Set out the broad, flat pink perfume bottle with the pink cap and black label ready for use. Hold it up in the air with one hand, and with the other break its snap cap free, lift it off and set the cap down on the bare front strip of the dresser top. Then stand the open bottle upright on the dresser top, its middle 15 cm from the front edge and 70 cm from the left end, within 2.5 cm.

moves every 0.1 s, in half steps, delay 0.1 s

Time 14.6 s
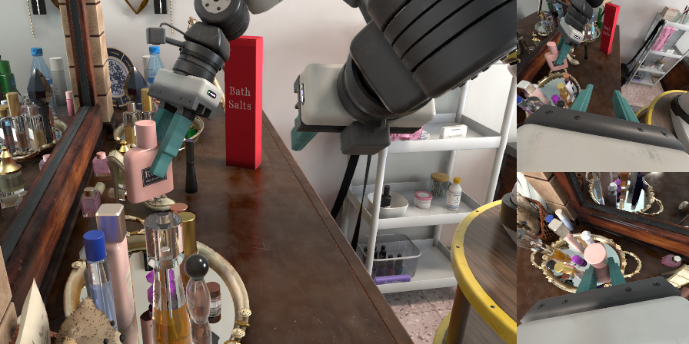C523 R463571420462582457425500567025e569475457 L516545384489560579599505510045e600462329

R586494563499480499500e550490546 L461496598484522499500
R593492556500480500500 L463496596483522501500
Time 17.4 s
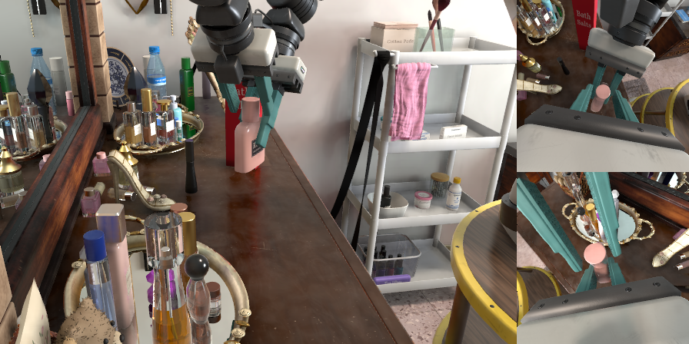C523 R497569438475582448411501545025e590467463 L498554439518580557596500471045e565485362

hold
L503498497500500500460
L503498497500500500460
L501500499500500500460
hold
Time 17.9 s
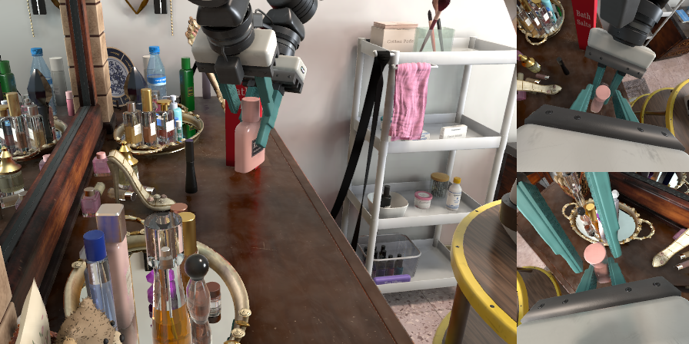C523 R497569438475582448411500545025e590467463 L498554439518580557596500471045e565485362

L504498498
L504498498500500500464
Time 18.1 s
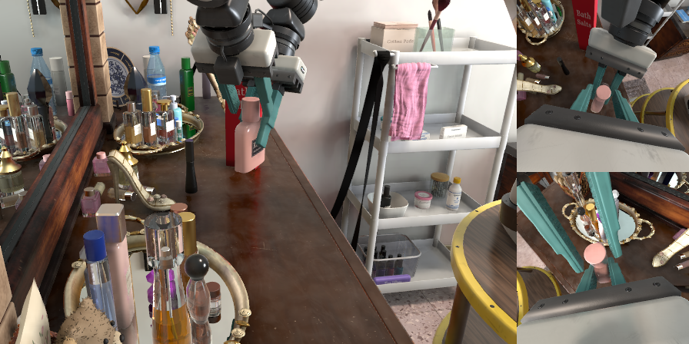C523 R497569438475582448411500545025e590467463 L498554440518580557596500471028e565485362

hold
hold
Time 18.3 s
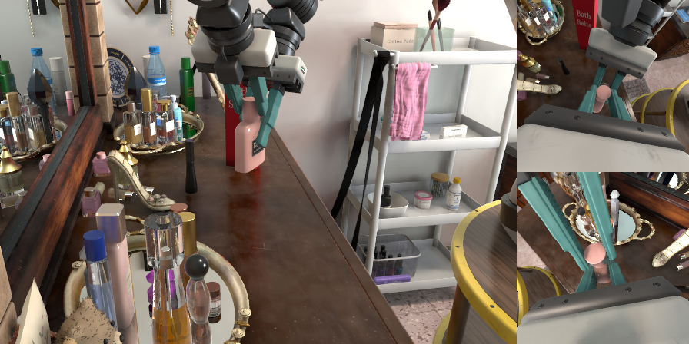C523 R497568438474582448411500545025e590467463 L498554440518580557596500471028e565485362

L504494498
L504488498
L504480498
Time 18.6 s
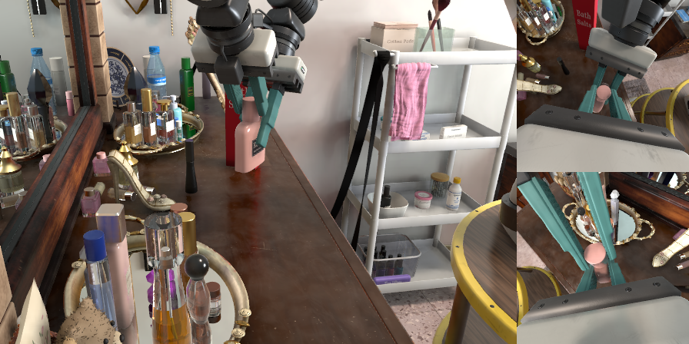C523 R497568438474582448411500545025e590467463 L498554440518580557596500471028e565485363

L504474498
L504464498
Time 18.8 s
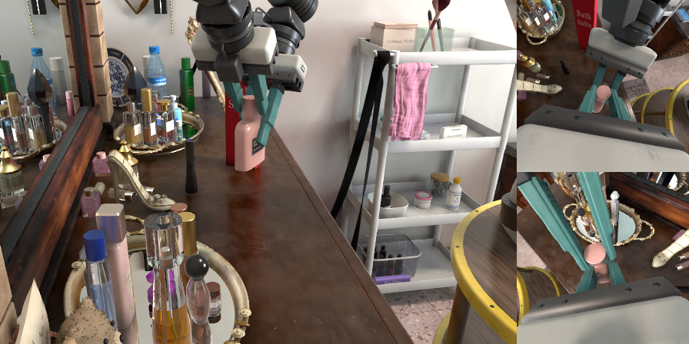C523 R497568438474581448411500545025e590467463 L498553440518580557596500471028e565485363

L504452498
L504442498
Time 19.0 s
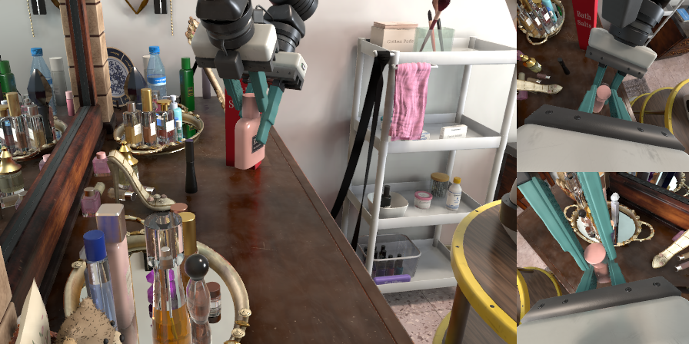C523 R497567438474581448411501545025e590467463 L498551440517581557596500471028e566484363

R501504496 L503460494
L503476497
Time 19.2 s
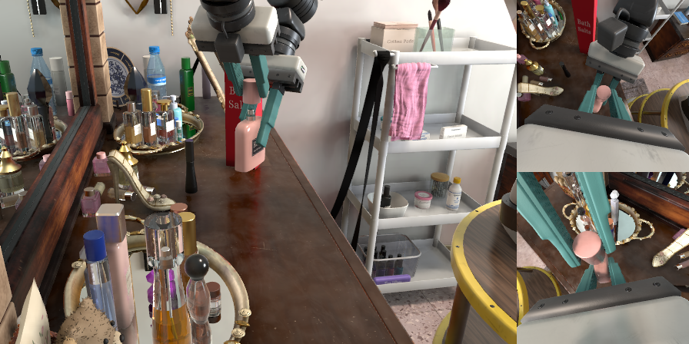C523 R497569438475582448411501545025e589467463 L498544440518580557596499471028e566484363

hold
hold
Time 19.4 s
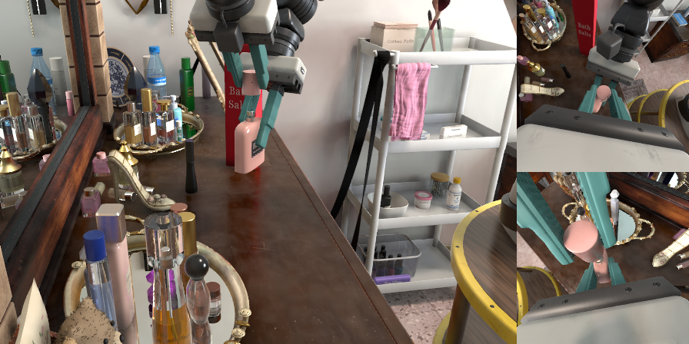C523 R497569438475582448411500545025e589467463 L498542439518580557596499471028e566484363

hold
hold
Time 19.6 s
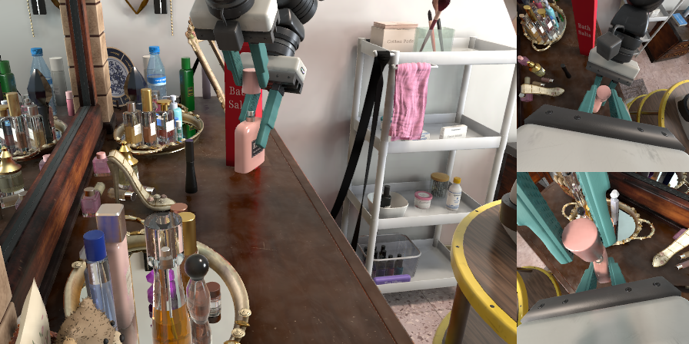C523 R497569438475582448411501545025e590467463 L498542440518580557596499471028e566484363

hold
L503498500
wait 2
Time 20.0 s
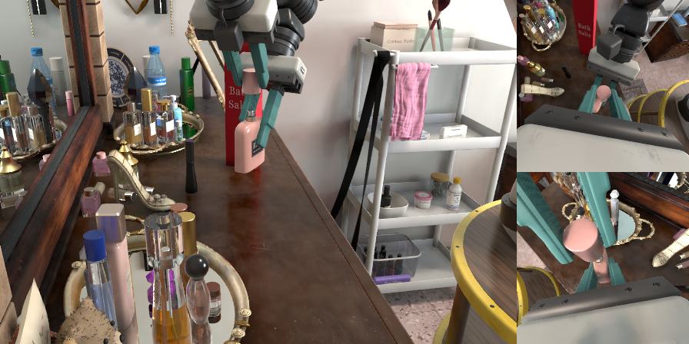C523 R497569438475582448411501545025e590467463 L498542440518580557596499471028e566484363

L504500498
hold
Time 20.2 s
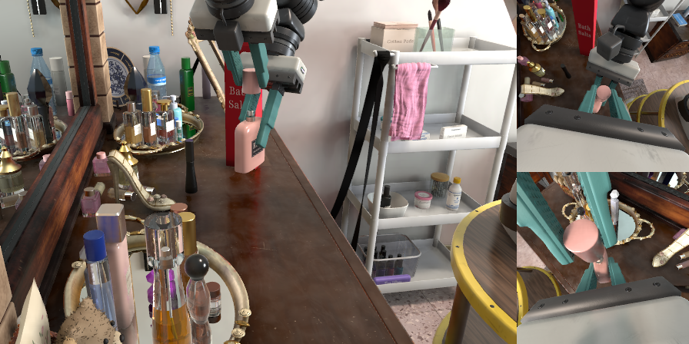C523 R497569438475582448411501545025e590467463 L498542440518580557596499471028e566484363

hold
L511500488500498500500
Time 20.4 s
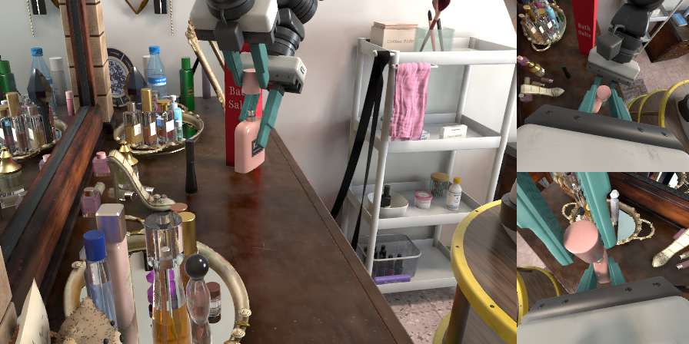C523 R497569438475582448411500545025e590467463 L498543440518580557596499471028e566484363

L520502472500496500500
L532510451501492501500
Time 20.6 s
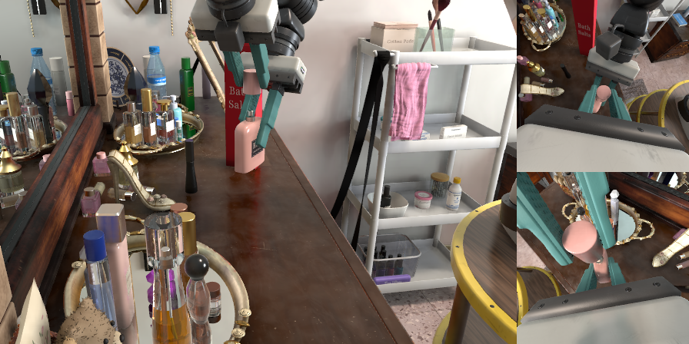C523 R497569438475582448411501545025e590467463 L499543438517580557596499472028e568481361

L543520436501488501500
L550536429500486500500
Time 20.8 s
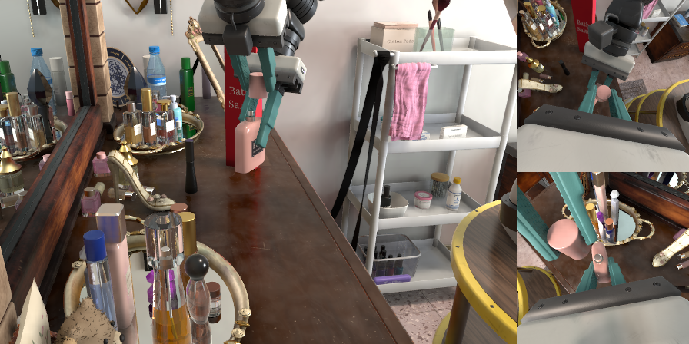C523 R497569438475582448411501545025e590467463 L503545433515580559597500475028e574475355

L548554427499486499500
L541572435500486500500
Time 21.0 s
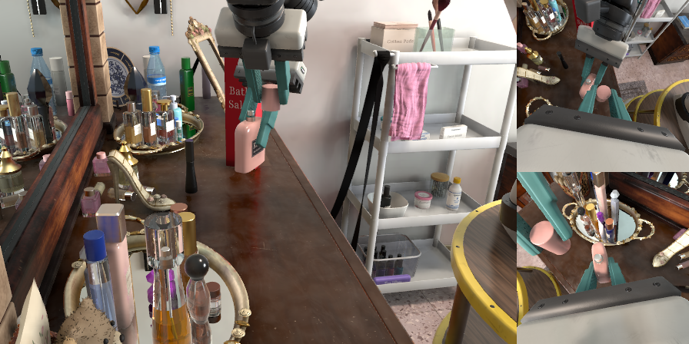C523 R497569438475582448411501545025e590467463 L507548427512580559598500479028e577472352

L535586448499486501500
L527594462499488501500
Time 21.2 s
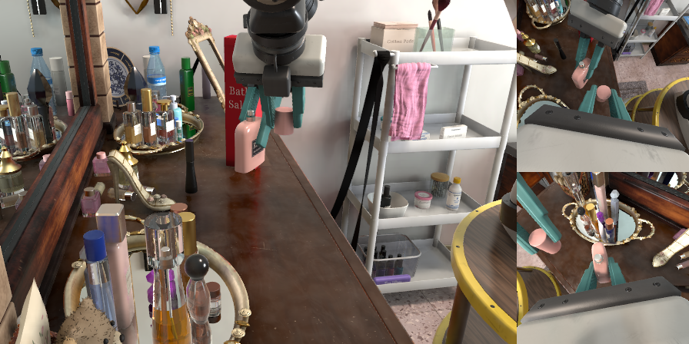C523 R497569438475582448411501545025e589467463 L512558419508580560599500486028e582469346

L519600471500488500500
L512604481500490500500
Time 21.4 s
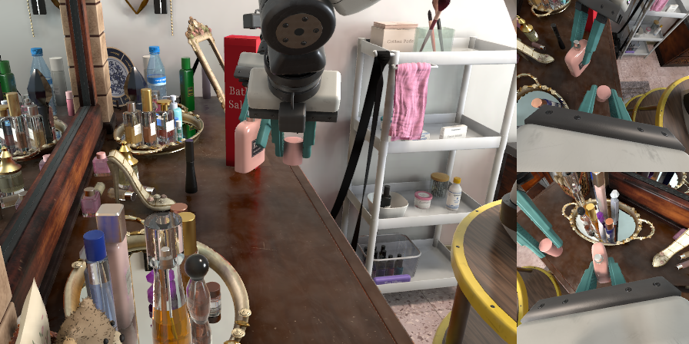C523 R497569438475582448411501545025e589467463 L514568415505580560600501491028e581470344

L507606490500490500500
L503606494500492500500
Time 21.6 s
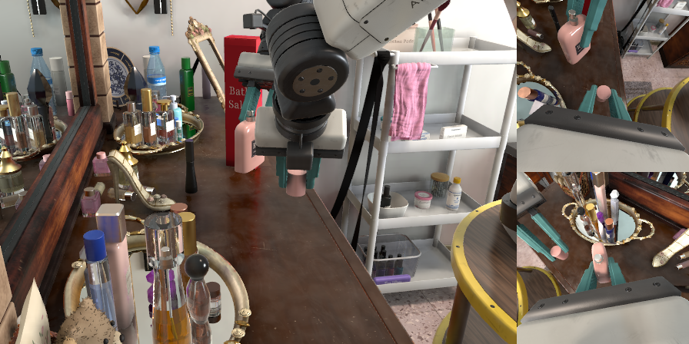C523 R497569438474582448411500545025e589467463 L515580413503580560600500494028e576473344

L501602499500492500500
L501586499499492501500
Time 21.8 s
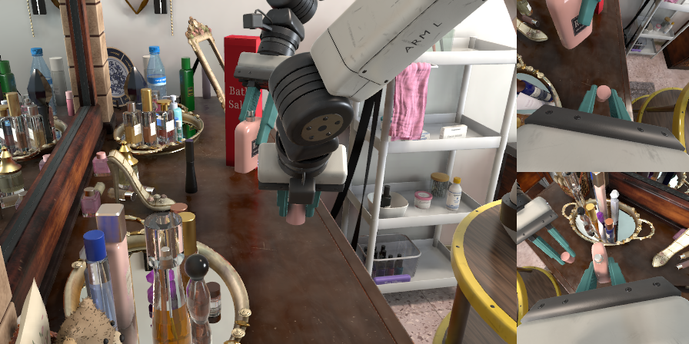C523 R497569438474582448411500545025e590467463 L515592413502580561600500497028e570478343

L501566499
L503544497
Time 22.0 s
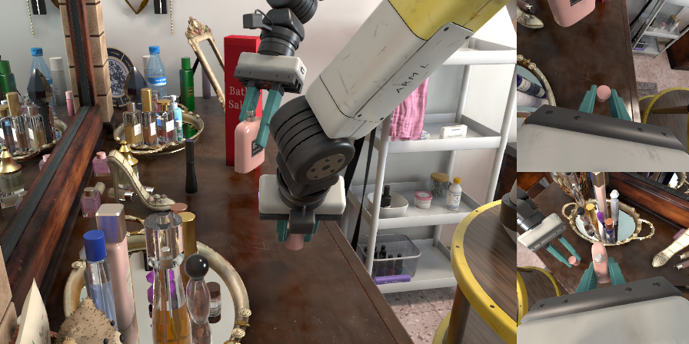C523 R497569438474582448411500545025e590467463 L515601413500580560600500500028e566482343

L503530497500498500500
L501516499
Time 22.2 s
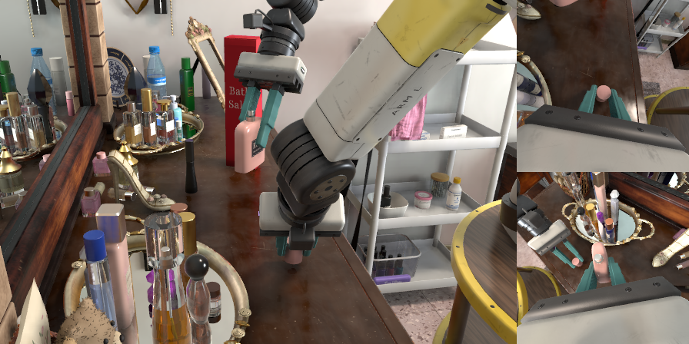C523 R497569438474582448411500545025e590467463 L515605413500580560600500500028e564484342

L503510500501500501537
hold
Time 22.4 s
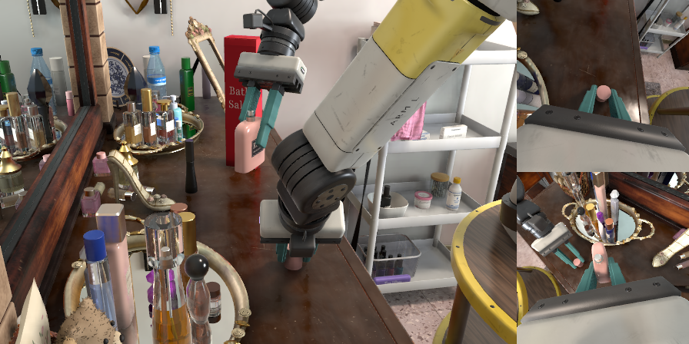C523 R497569438474582448411500545025e590467463 L515607413499580560600500501028e564485342

L501504499500500500500
hold
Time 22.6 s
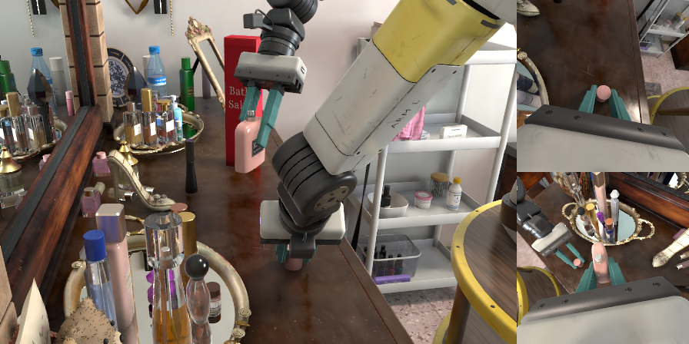C523 R497569438474582448411500545025e590467463 L515607413499579561600501501028e564485341

hold
hold
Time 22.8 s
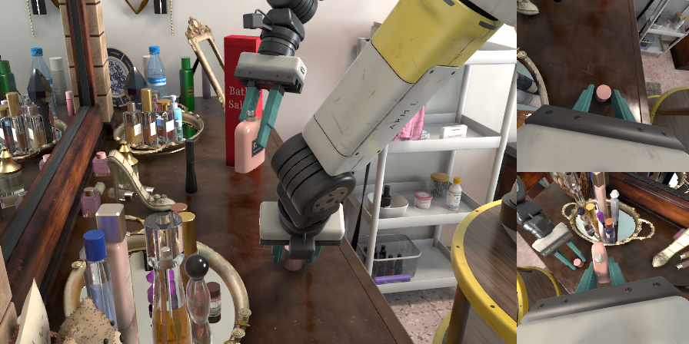C523 R497569438475582448411501545025e589467463 L515607413499580560600500501051e563485342

hold
hold
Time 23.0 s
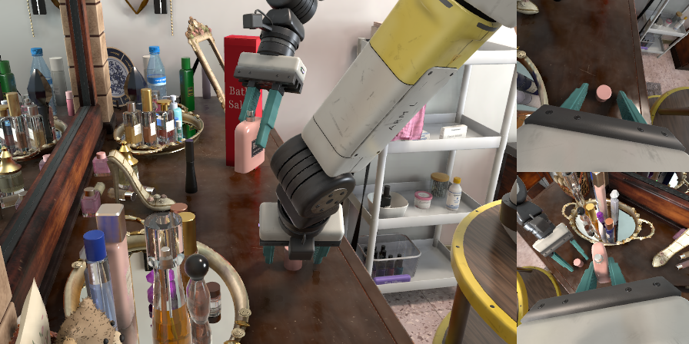C523 R497569438475582448411501545025e590467463 L515607413499580560600500501065e563485342

R504508504500504500500 L503488491
R508522512500512500500 L504474484
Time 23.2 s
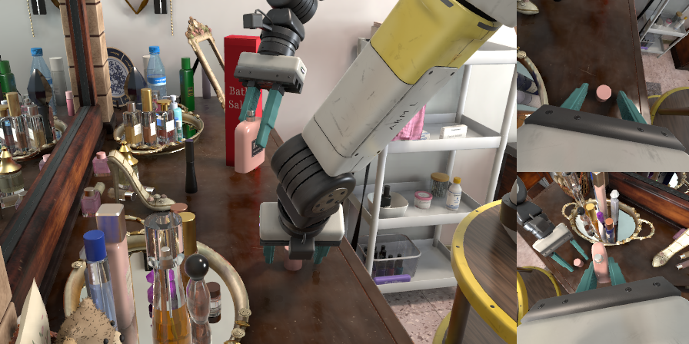C523 R497569438474582448411500545025e589467463 L515607413499580560600500501065e564484341

R509542525501522501500 L503454473
R511560535501528501500 L503438462
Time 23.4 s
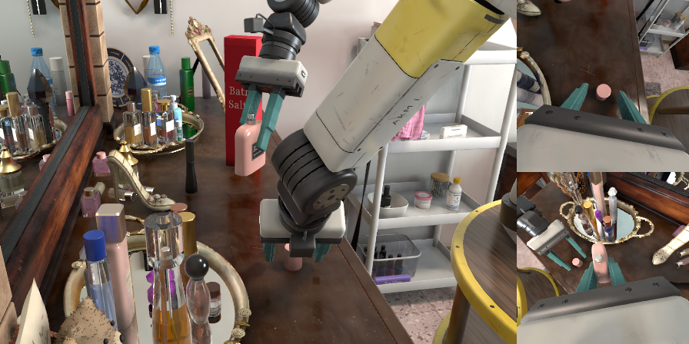C523 R498572440471582450414501550025e590467464 L515604411499580560600500501065e567481340

R513580539500532500500 L501424452
R513590539500532500500e486532547 L502418448
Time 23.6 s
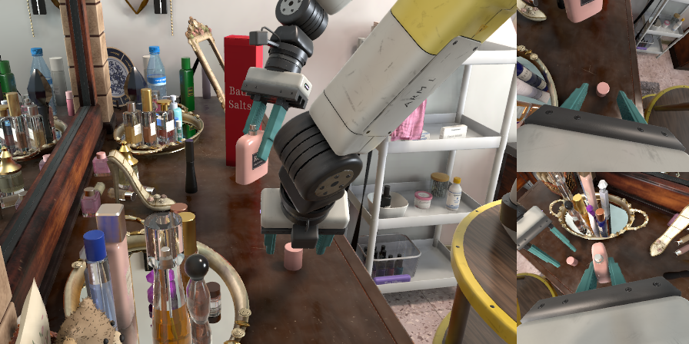C523 R499580444466582454420500560025e589469467 L515596406499580560600501501065e573477339

R511584526501522501500 L504420452
R508570512501510501500 L504430457
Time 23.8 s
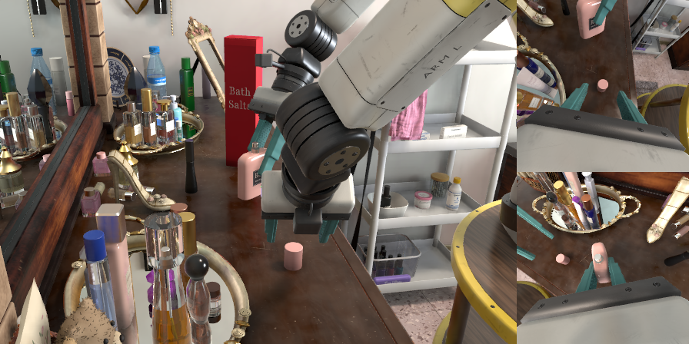C523 R500591448461582458427500568025e588473473 L515587401499580560600501501065e579472337

R504550501 L502448469
R503530500 L501468479
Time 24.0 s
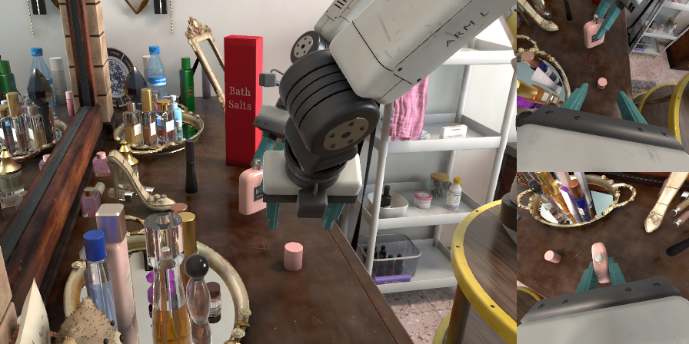C523 R500598449460582459429500570025e585476477 L515580397499580560600501501065e583470336

R503516500 L504484490
R503508500500500500537
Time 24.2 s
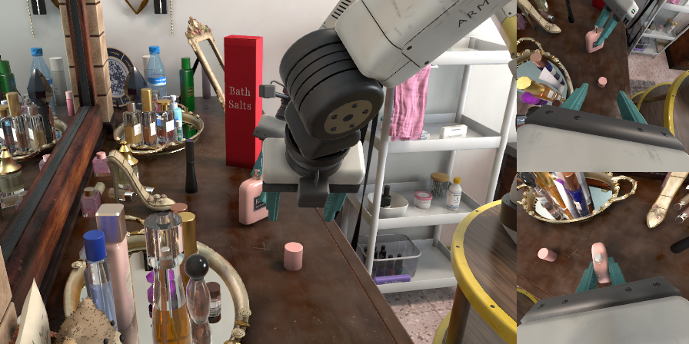C523 R500600449460582459429500570025e585477478 L515578395499580560600501501065e583469336

L503500500
R504502498
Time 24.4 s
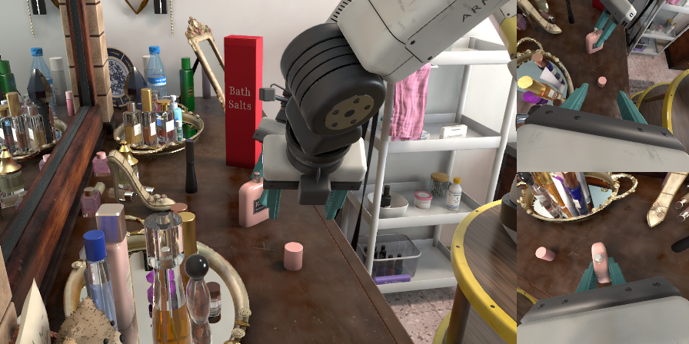C523 R500601449460582459429500570025e584478478 L515577395499580560600500501065e584469336

hold
hold
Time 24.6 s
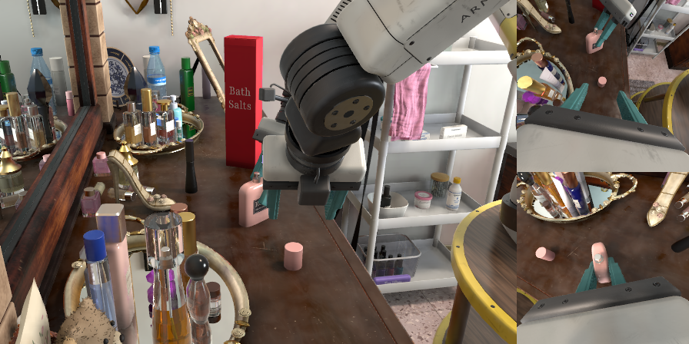C523 R500601449460582459429500570030e584478478 L515577395499580560600500501065e584469336

hold
hold
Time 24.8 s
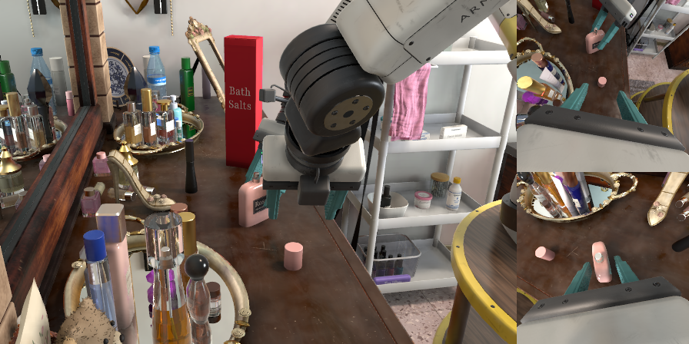C523 R500602449460582459429500570062e584478479 L515577395499580560600500501065e584469336

hold
hold
hold
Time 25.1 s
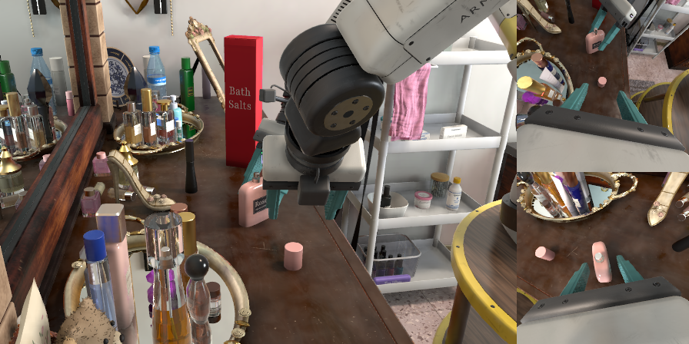C523 R500602449460582459429500570062e584478478 L515577395499580560600500501065e584469336

R506488503
R512472508
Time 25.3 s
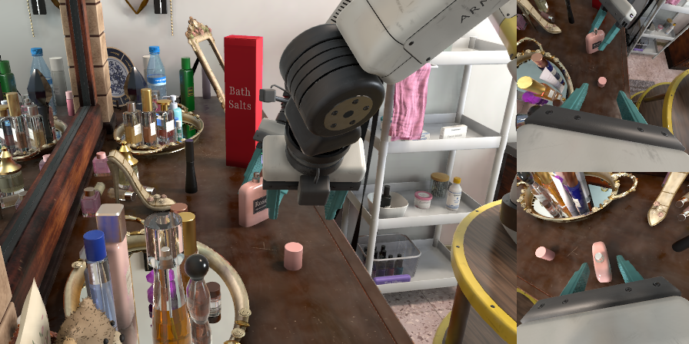C523 R500601449460582459429500570062e585478478 L515577395499580560600500501065e584469336

R520450516
R528432523
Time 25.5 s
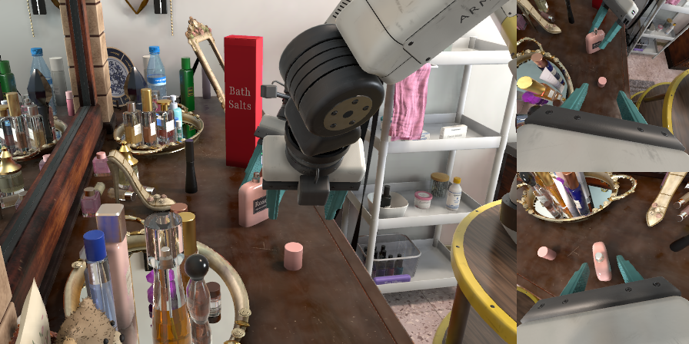C523 R501598451460582459429500570062e588474475 L515577395499580560600500501065e584469336

R532418530
R535410533
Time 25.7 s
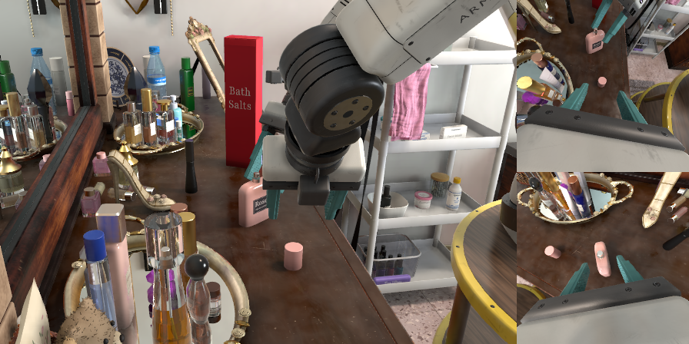C523 R505590454460582459429500570062e594469469 L515577395499580560600500501065e584469336

R535414530
R531424526
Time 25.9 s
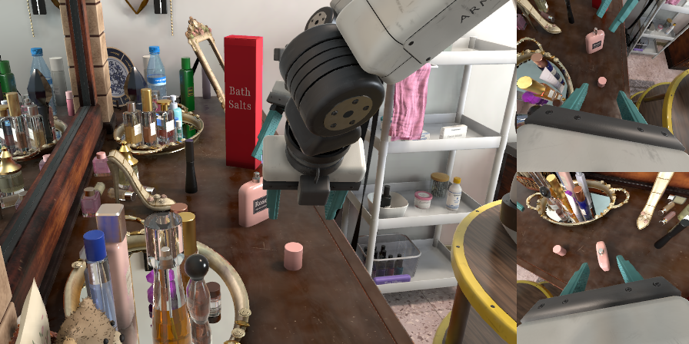C523 R507582457459582459429499570062e597466466 L515577395499580560600500501065e584469336

R522444518
R515466511
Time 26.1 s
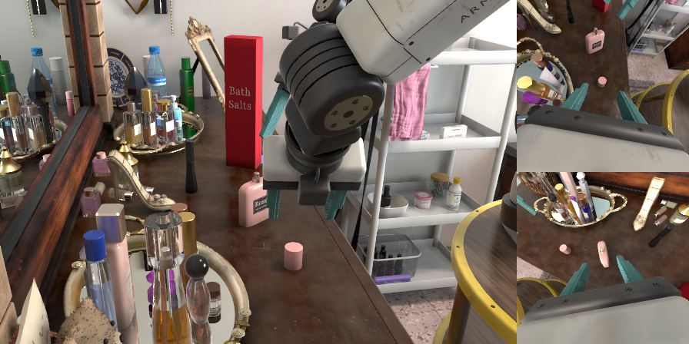C523 R511572460459582460429499570062e602461459 L515577395499580560600500501065e584469336

R507484504
hold
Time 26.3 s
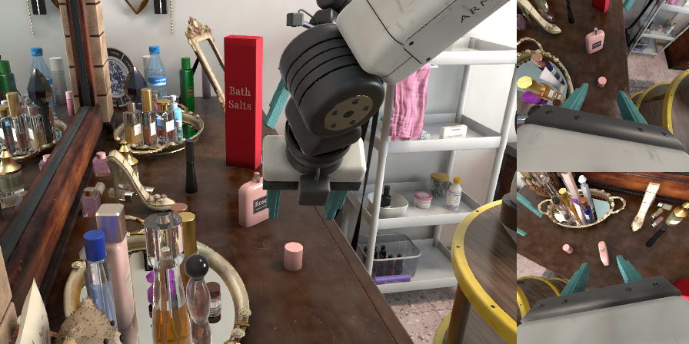C523 R512569461460582459429500570062e603461457 L515577395499580560600500501065e584469336

hold
hold
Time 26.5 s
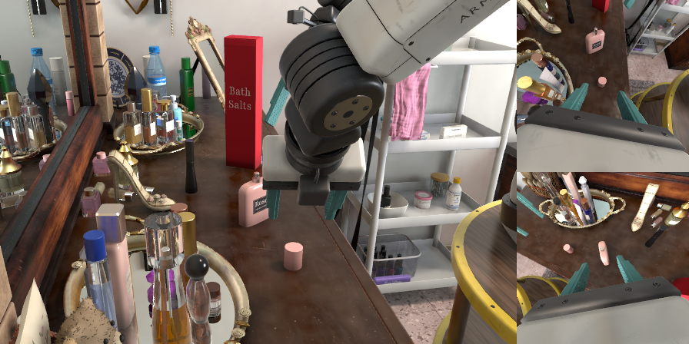C523 R512569461460582459429500570062e603461457 L515577395499580560600500501065e584469336

hold
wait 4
R503498500
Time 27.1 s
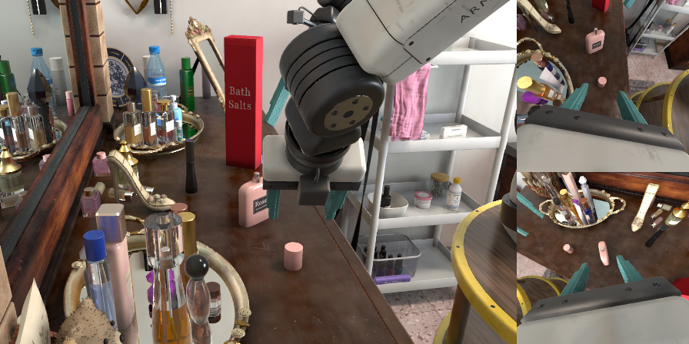C523 R512569461460582459429500570062e603461458 L515577395499580560600500501065e584469336

hold
hold
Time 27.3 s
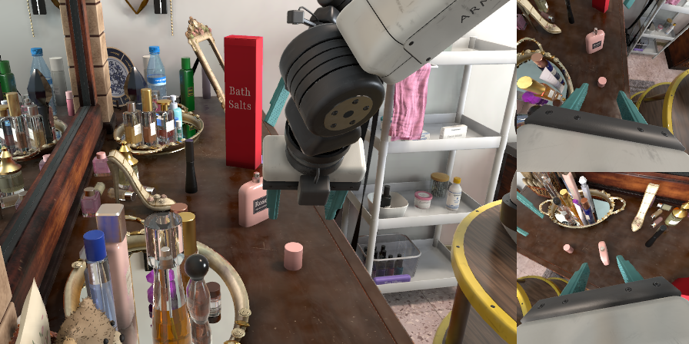C523 R512569461460582459429500570062e603461458 L515577395499580560600500501065e584469336

hold
hold
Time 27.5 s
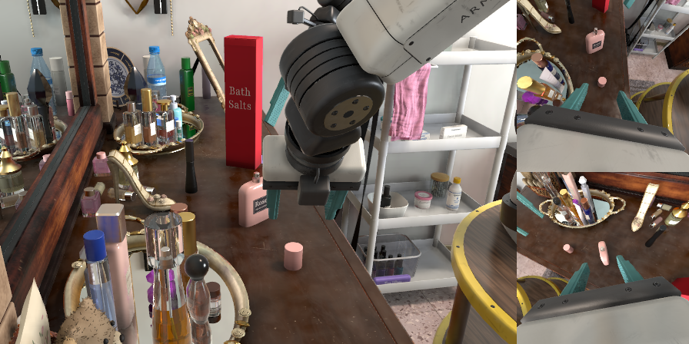C523 R512569462460582459429500570062e603461458 L515577395499580560600500501065e584469336

hold
hold
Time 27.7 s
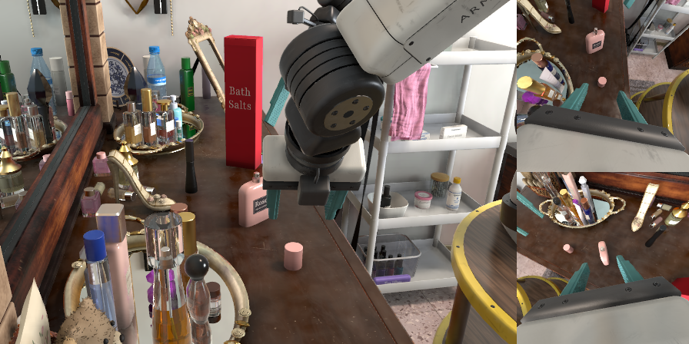C523 R512569462460582459429500570062e603461458 L515577395499580560600500501065e584469336

done
